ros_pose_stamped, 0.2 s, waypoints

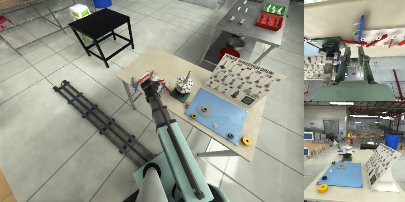R 305 612 100, 57 18 -80, -31 95 0, 22. Base. Camera -10 226 783, 26 42 -87, 85 -53 0
pose: {position: {x: 0.3048, y: 0.6125, z: 0.1002}, orientation: {x: -0.147, y: 0.938, z: 0.049, w: 0.312}}
gripper: {position: 0.0222}
base: {forward: 0.0000, left: 0.0000, turn_left: 0.000}

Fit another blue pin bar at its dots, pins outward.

pose: {position: {x: 0.2731, y: 0.6297, z: 0.0702}, orientation: {x: -0.141, y: 0.954, z: 0.040, w: 0.260}}
base: {forward: 0.0004, left: 0.0001, turn_left: 0.000}
